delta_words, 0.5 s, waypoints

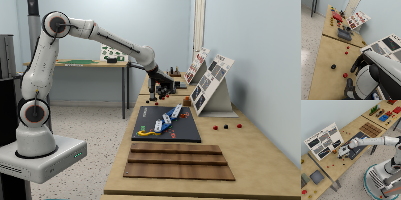R 48 352 1436, 3 100 4, 60 -5 80, 12, tips 24 43 155, 25 91 156, 9 61 106, -14 57 94, -30 56 85. Base. Camera 372, 0 24 97, 100 -1 0

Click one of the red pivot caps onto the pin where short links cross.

R left 3 down 13 away 10 tipaway 0 open 1t500500500i500499500m500500500r500500500l500500500 B500500500
